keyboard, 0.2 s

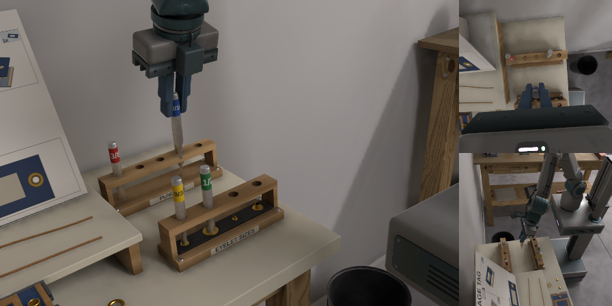R -100 257 684, -17 96 23, 80 0 60, 14. Camera 448, -3 45 89, 100 6 0

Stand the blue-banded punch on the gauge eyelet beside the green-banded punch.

> d35 f3 s23 x14
